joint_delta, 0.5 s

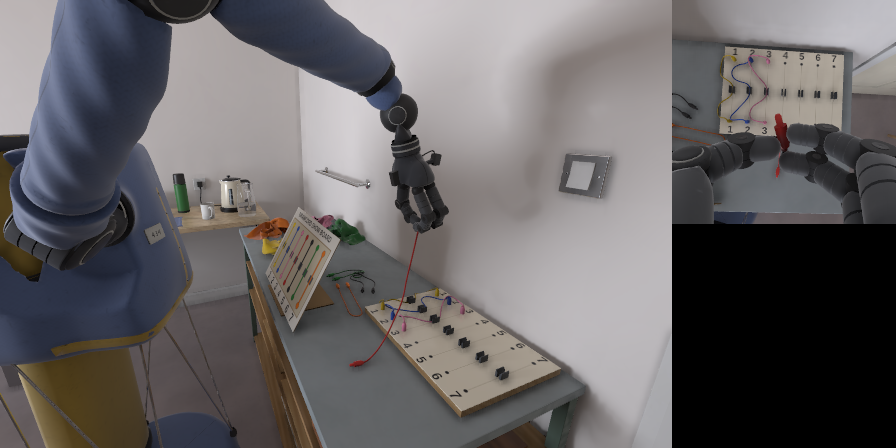R joints 138 35 -125 104 -67 22 -128, 813 -213 339, 27 5 -96, 24 -97 2, 1, tips 0 -15 158, 15 12 160, -15 6 159. Torso joints 562. Base. Camera 519 -889 566, 13 95 -29, 99 -14 -1

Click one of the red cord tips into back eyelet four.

R428462487424542485477499t500501499i500498499m500501500 B500500500
